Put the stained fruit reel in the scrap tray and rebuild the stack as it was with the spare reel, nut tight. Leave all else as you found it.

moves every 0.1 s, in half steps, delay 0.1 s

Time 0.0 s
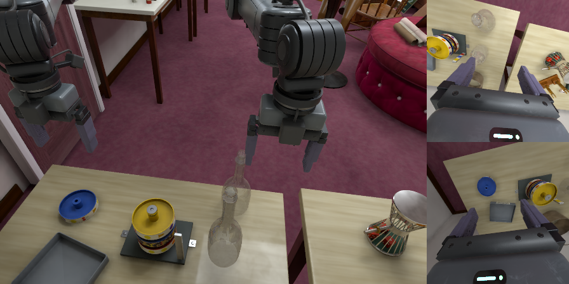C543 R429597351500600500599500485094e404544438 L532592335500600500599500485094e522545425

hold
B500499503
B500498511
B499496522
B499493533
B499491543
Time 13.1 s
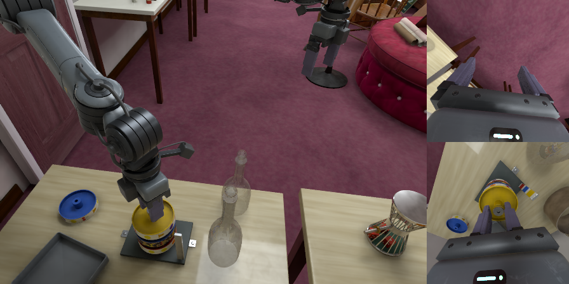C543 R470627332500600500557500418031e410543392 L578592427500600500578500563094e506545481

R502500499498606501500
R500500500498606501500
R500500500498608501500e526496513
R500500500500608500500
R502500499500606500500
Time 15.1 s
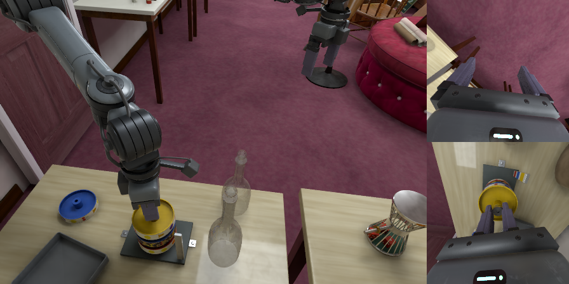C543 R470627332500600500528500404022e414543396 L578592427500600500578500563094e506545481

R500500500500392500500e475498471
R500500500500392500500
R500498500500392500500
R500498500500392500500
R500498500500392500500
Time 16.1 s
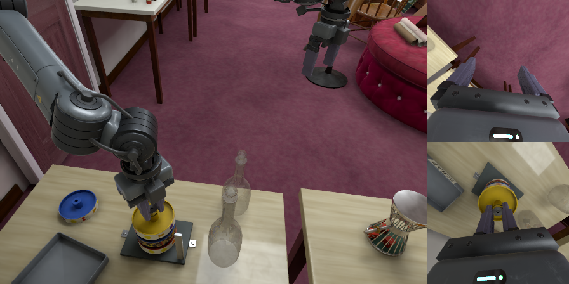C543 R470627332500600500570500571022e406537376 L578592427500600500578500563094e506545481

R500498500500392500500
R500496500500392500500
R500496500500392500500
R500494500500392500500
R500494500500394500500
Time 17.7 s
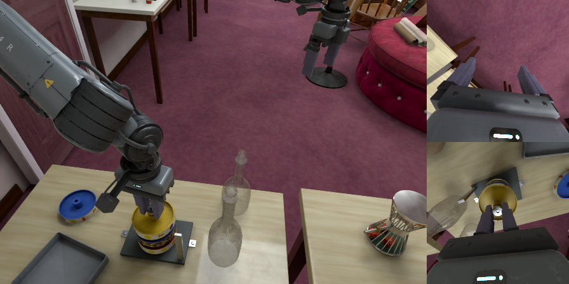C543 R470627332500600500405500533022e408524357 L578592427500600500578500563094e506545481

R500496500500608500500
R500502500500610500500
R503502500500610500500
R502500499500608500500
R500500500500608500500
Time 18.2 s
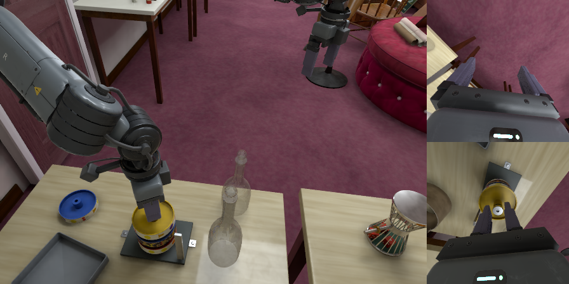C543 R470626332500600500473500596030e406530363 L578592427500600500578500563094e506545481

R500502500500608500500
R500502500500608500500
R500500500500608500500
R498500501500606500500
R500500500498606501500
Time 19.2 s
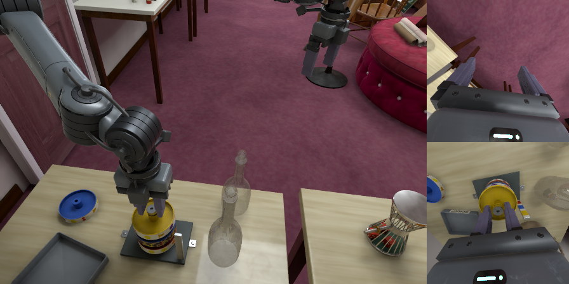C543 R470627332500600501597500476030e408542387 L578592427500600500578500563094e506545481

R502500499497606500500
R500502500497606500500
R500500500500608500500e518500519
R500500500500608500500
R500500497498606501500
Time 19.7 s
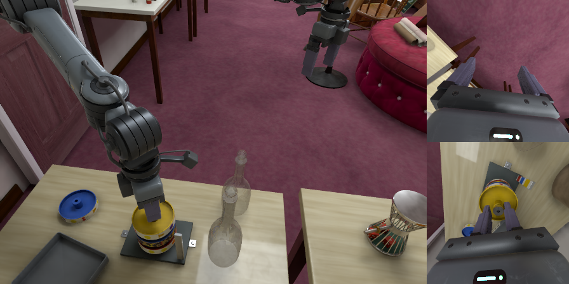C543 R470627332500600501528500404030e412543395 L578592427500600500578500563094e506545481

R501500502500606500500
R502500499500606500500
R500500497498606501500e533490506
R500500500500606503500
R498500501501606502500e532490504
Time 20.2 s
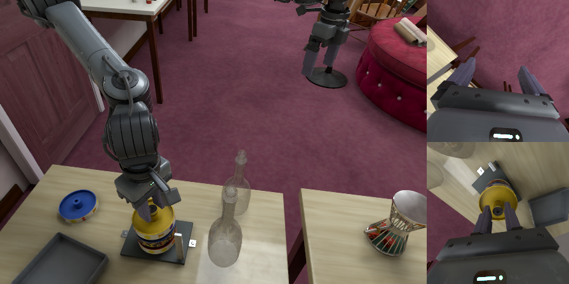C543 R471627331501600500432500427030e421541399 L578592427500600500578500563094e506545481

R501500502500600500482e520494503
R498500501498558501500
R500500500498508501500
R502500499500454500500e499500496
R500500497500410500500
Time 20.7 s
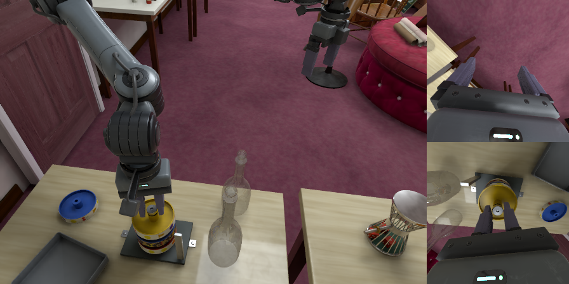C543 R470627332500600500401500484023e426540400 L578592427500600500578500563094e506545481

R500500497500394500500
R500500497500390500500
R502500499500390500500
R502500499500390500500
R502500499500390500500
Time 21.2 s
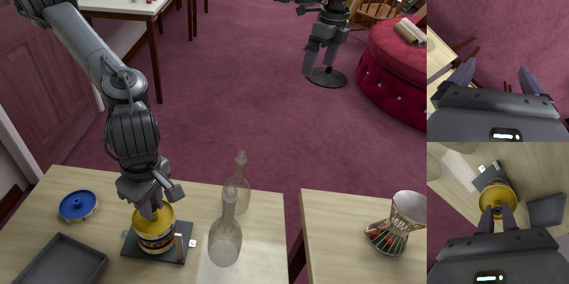C543 R470627332500600500456500410022e418542398 L578592427500600500578500563094e506545481

R502500499500392500500
R503500500500392500500
R503500500500390500500
R503500500500390500500e476498470
R501500502500392500500
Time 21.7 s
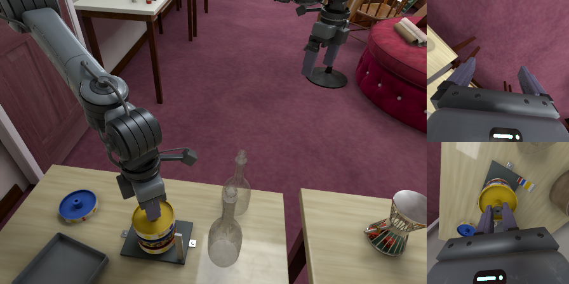C543 R470627331500600500556500417022e411543394 L578592427500600500578500563094e506545481

R501500502500394500500
R501500502500394500500
R501500502500392500500
R501500502500392500500e491482453
R500500503500394500500
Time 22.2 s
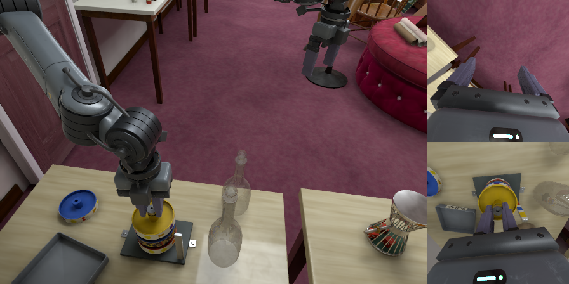C543 R470627331500600500600500507022e407541384 L578592427500600500578500563094e506545481

R500500503500394500500
R500500503500392500500
R498500501500392500500
R498498501500392500500
R498498501500394500500
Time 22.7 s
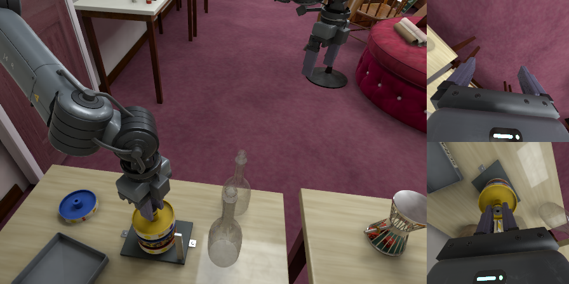C543 R471627332500600500544500590022e406535371 L578592427500600500578500563094e506545481

R498496501498394501500
R498496501498394501500
R497494500500392500500
R499494498500392500500
R499494498498394501500
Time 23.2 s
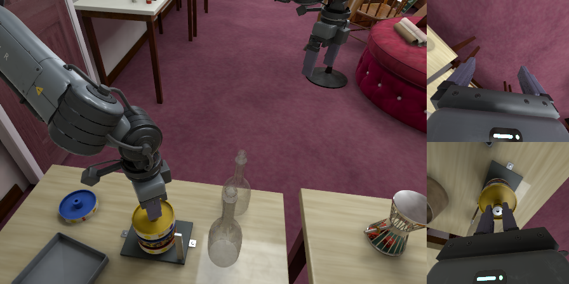C543 R471627332501600500445500584022e406528361 L578592427500600500578500563094e506545481

R499494498498400501500
R499494498498438501500
hold
hold
hold
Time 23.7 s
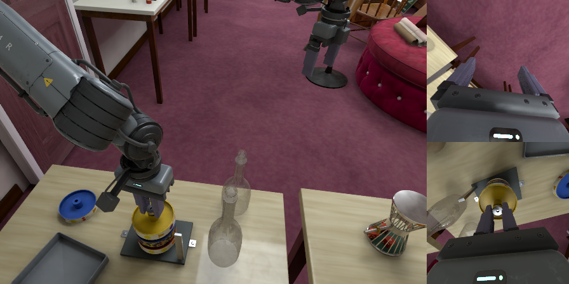C543 R470627332500600500404500529022e408524357 L578592427500600500578500563094e506545481

R499494498500504500510
R499494498500512500508
R499494498500550500500
R500494497500590500500
R503500500500608500500
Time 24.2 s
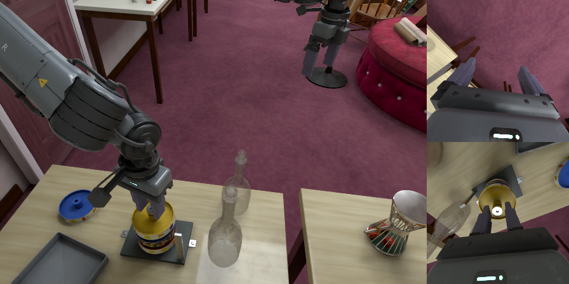C543 R470626332500600500415500553032e407524357 L578592427500600500578500563094e506545481

R504502502500610500500
R502500499500608500500
R502500499500608500500
R500500500498608501500
R501500502500608500500
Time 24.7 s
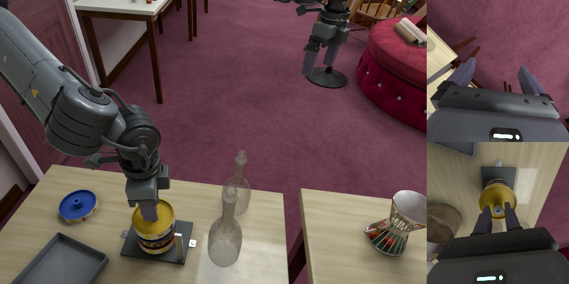C543 R470626332500600500504500600030e406531365 L578592427500600500578500563094e506545481

R500502500500608500500
R499502498500606500500
R500500500500606500500
R500500500498608501500
R500500500498608501500
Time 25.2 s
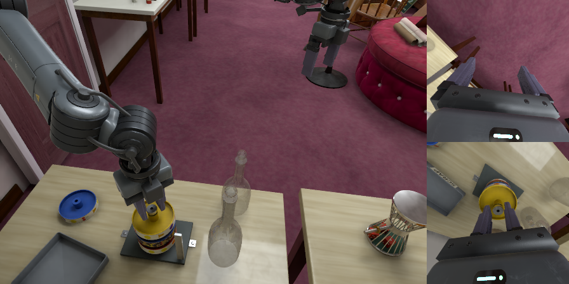C543 R470626332500600500588500547030e406538376 L578592427500600500578500563094e506545481

R500500500500606500500
R500500500500606500500
R502500499498606501500
R501502502498606501500
R500500500497608500500
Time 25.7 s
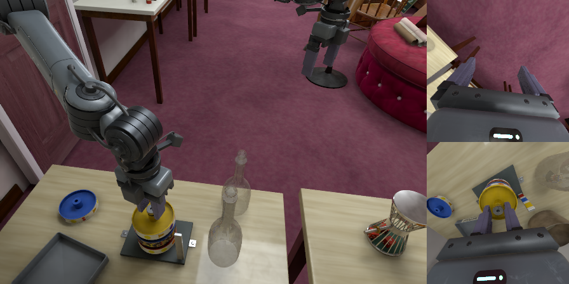C543 R470626332500600501585501448030e408542389 L578592427500600500578500563094e506545481

R500500500497608500500
R502500499500606500500
R500500500500606500500e520498515
R500500500498606501500
R499502498498606501500
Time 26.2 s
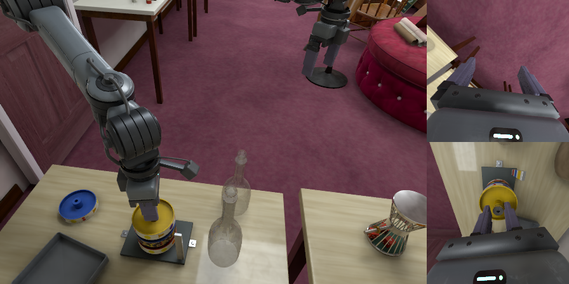C543 R470626332500600500498500400030e414543396 L578592427500600500578500563094e506545481

R502500499500606500500
R502500499500606500500e533492509
R500500500500608503500
R498500501500608503500e537488503
R503500500500598500482e524492503
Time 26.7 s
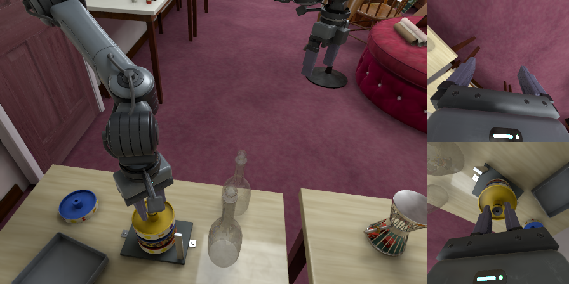C543 R470627332500600500412500452030e423541399 L578592427500600500578500563094e506545481

R500500500500558500500
R497500500498508501500
R499500498498452501500e496502498
R499500498500410500500
R500500497500394500500
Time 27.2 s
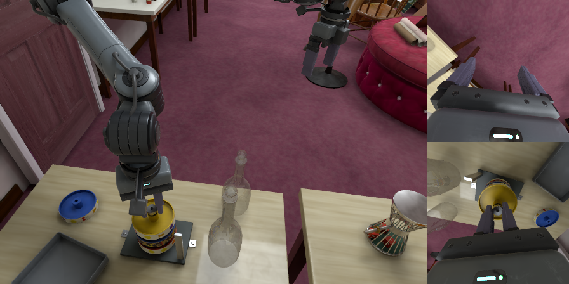C543 R470627332500600500408500462022e426540400 L578592427500600500578500563094e506545481

R500500497500392500500
R502500499500392500500
R502500499500390500500
R502500499500390500500
R502500499500392500500
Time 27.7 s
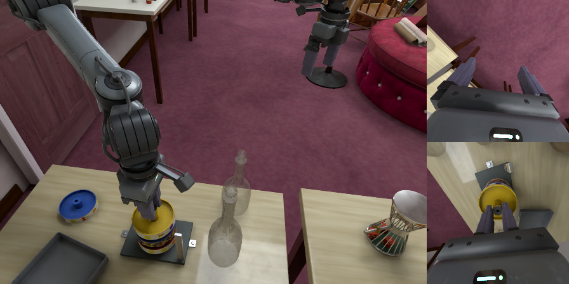C543 R470627332500600500486500401022e417543398 L578592427500600500578500563094e506545481

R502500499500390500500
R500500500500390500500e473500475
R501500502500392500500
R501500502502392499500
R501500502502394499500
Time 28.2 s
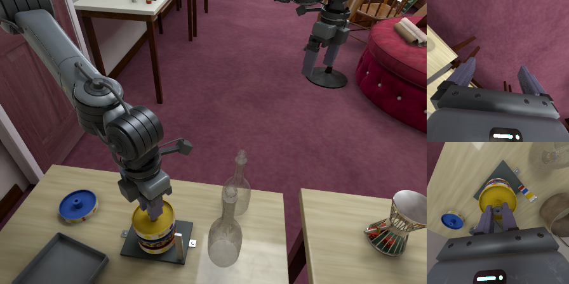C543 R470627332499600499579500439022e409543392 L578592427500600500578500563094e506545481

R501500502502394499500
R501500502500394500500e489486456
R501500502500392500500
R500500500503392500500
R500498500503394500500
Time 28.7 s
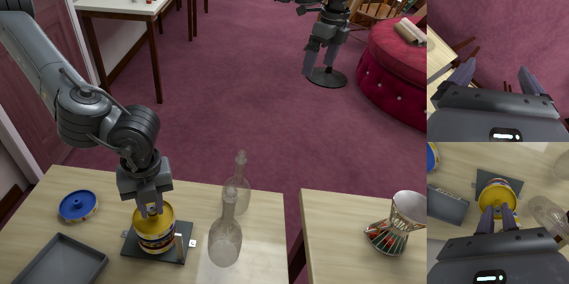C543 R470627332500600499593500538022e406540381 L578592427500600500578500563094e506545481

R500498500500394500500
R498500501500394500500
R500500500501394502500
R500498500501394502500
R500496500500392500500
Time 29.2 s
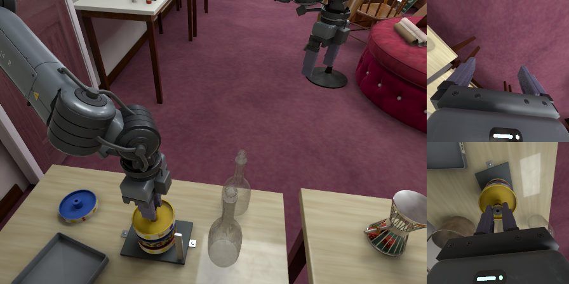C543 R471626332500600500515500599022e405534369 L578592427500600500578500563094e506545481

R500496500500392500500
R500496500500394500500
R500498500500394500500
R500498500500392500500
R499498498501400502500
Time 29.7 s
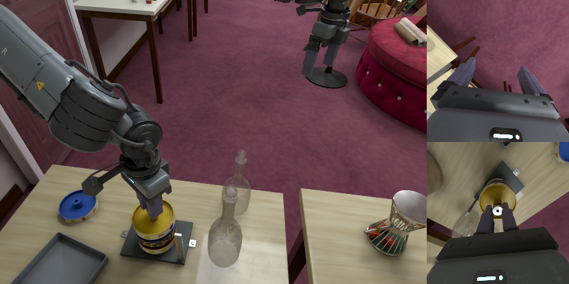C543 R470626332500600500422500563022e406527360 L578592427500600500578500563094e506545481

R499498498501440502500
R499500498500480500500
hold
hold
R500486500
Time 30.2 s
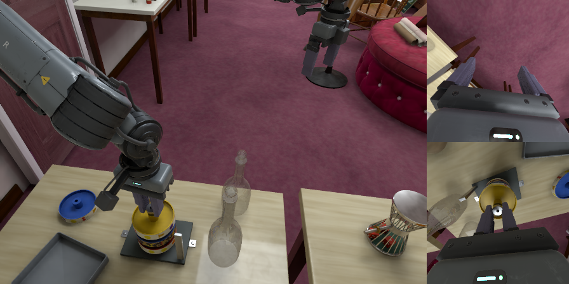C543 R470626332500600500404500529022e407523357 L578592427500600500578500563094e506545481

R500470500
R501452504
R501442512
R503458525
R504488537
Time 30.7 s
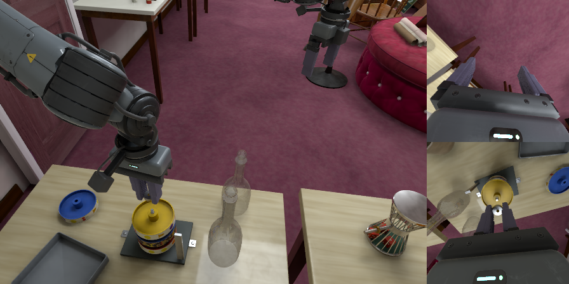C543 R470615333500600500405500530022e403522355 L578592427500600500578500563094e505545481

R507526551
R508556560
R507574561
R507580561
R505580563
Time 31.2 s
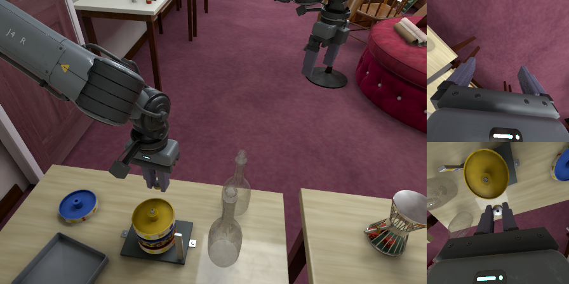C543 R472627348500600500405500530022e403527360 L578592427500600500578500563094e506545481

R505580563
R506576557
R507568551
R505548535
R501528519
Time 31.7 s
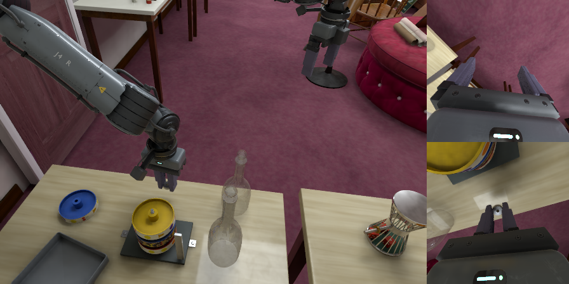C543 R474648364500600500405500530022e410534371 L578592427500600500578500563094e506545481

R499514506
R500504503
hold
hold
R499508498
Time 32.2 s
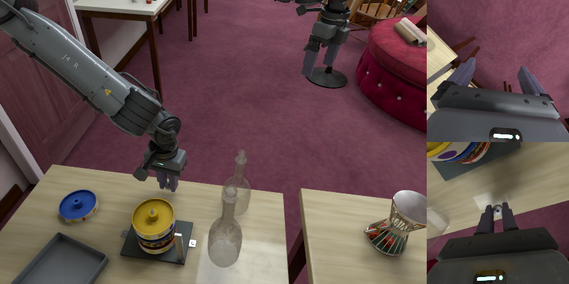C543 R474650366500600500405500530022e412535374 L578592427500600500578500563094e506545481

R500516500
R501520502
R502522499
R502520499
R500514500500500500520
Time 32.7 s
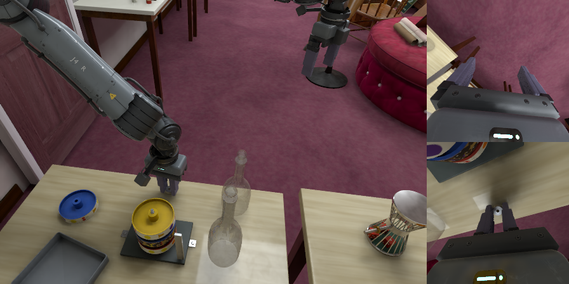C543 R474655366500600500405500530022e416535376 L578592427500600500578500563094e506545481

hold
R499502498
hold
hold
hold
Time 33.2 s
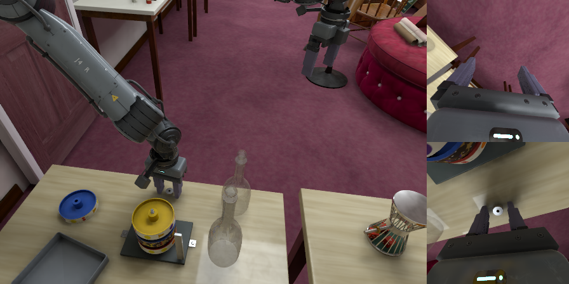C543 R474656366500600500405500530042e418535377 L578592427500600500578500563094e506545481

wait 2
R500488500
R500470500
R497446492
R497426485
R496416471
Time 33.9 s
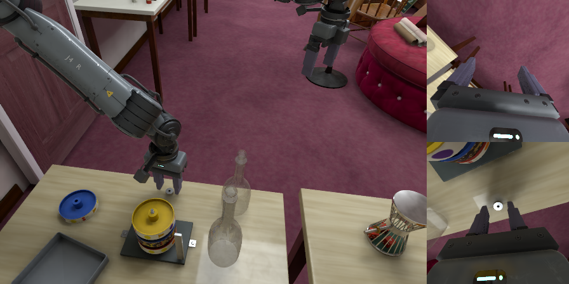C543 R474650365500600500405500530042e412535373 L578592427500600500578500563094e506545481

R497416453
R494426433
R492438420
R492450413
R492460413
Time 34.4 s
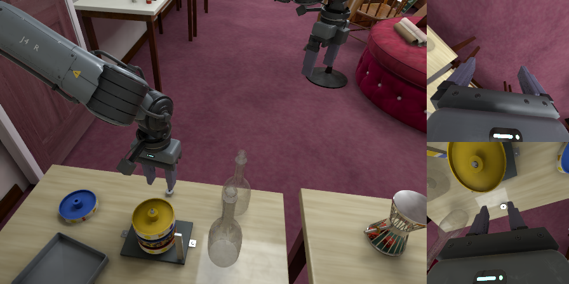C543 R472629351500600500405500530042e403529362 L578592427500600500578500563094e506545481

R493474424
R493490441
R495520465
R497542482
R499544496
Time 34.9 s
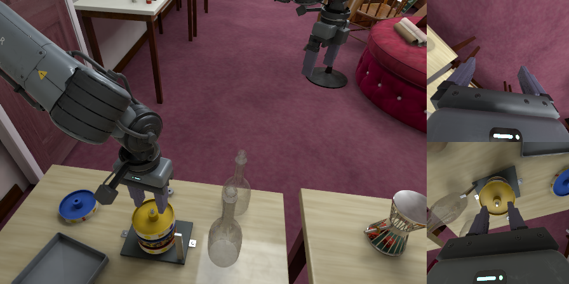C543 R470624332500600500405500530042e407523356 L578592427500600500578500563094e506545481

R502532499497500500460
R500518500498500501460
R500508500500500500460
R502502499
R498500501500500500461
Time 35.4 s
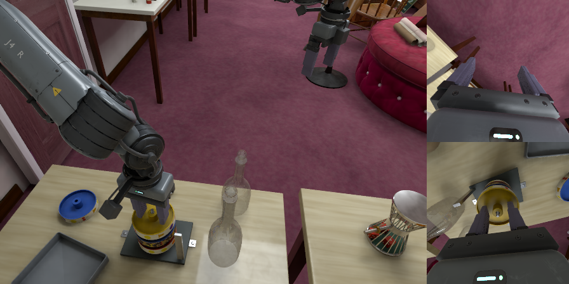C543 R470632332500600500404500530039e411524359 L578592427500600500578500563094e506545481

R498500501
hold
hold
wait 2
R500486500
R500468500
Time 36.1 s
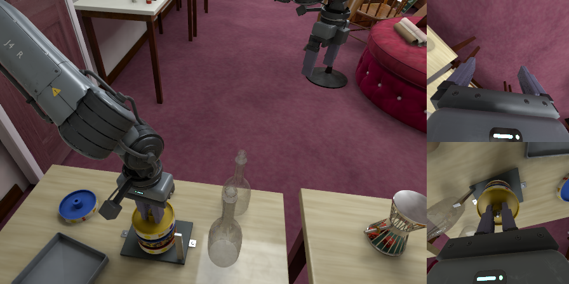C543 R470632332500600500405500530020e411524359 L578592427500600500578500563094e506545481

R500440500
R500418500
R495414506
R487428516
R476462529
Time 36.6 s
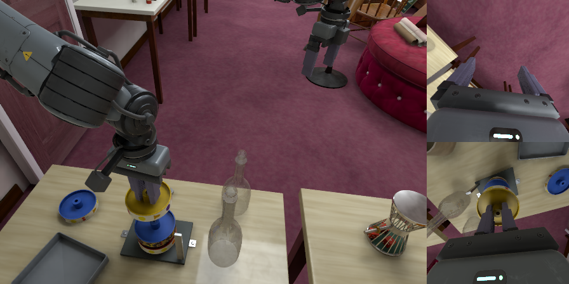C543 R469613333500600499405500530020e403522354 L578592427500600500578500563094e505545481

R467500540
R460538550
R453564555
R452574556
R454576557
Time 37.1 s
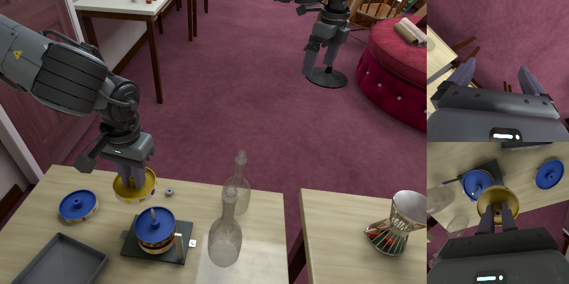C543 R459620345500600500405500530020e391526357 L578592427500600500578500563094e506545481

R454576557
R453576555
R454572552
R460564548
R474548533
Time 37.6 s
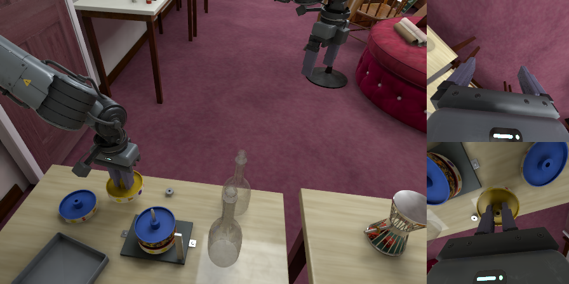C543 R446641361500600500405500530020e381531365 L578592427500600500578500563094e506545481

R487530519
R495512506
R498502501
hold
hold
R500508500
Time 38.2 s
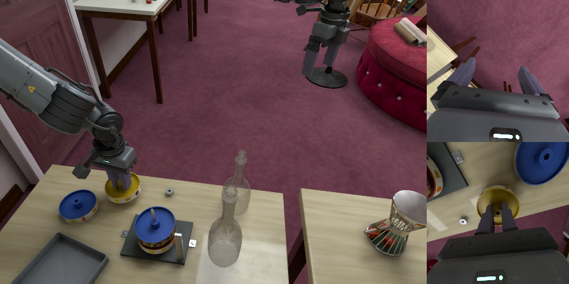C543 R443647364500600500404500530020e380533368 L578592427500600500578500563094e506545481

R500516500
R500520500
R502520499
R500518500
R502514499500500500521
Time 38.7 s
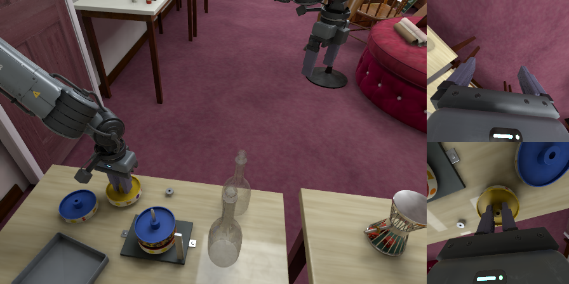C543 R443651364500600500404500530020e382534370 L578592427500600500578500563094e506545481

R499508498
hold
R500500500
hold
hold
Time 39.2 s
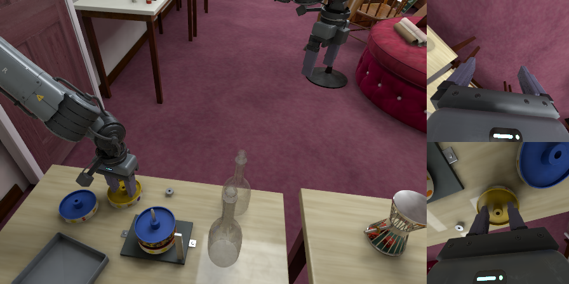C543 R443653364500600500404500530041e384535370 L578592427500600500578500563094e506545481

hold
hold
R500486500
R502472499
R506458488
R518448477
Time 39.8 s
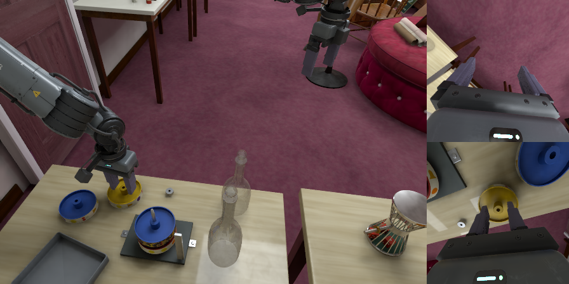C543 R443649364500600500404500530041e382534369 L578592427500600500578500563094e506545481

R534440459
R545438446
R552438439
R552436439
R552436439
